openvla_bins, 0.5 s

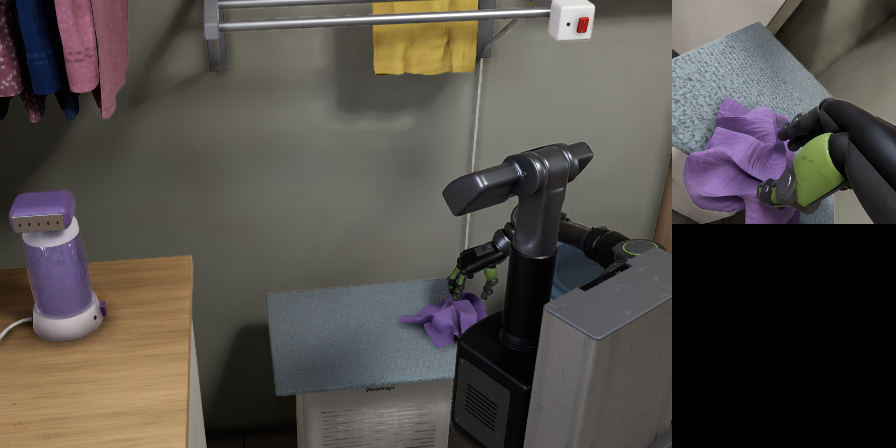R 299 155 1851, -7 87 50, -100 -3 -8, 49, tips 16 18 113, 26 83 114, 7 83 115, -12 46 63, -26 44 58. Camera 1149, -1 -87 -50

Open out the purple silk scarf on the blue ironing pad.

138 96 103 127 151 143 149 128 128 128 128 128 128 128 128 128 128 128 128 128 128 128
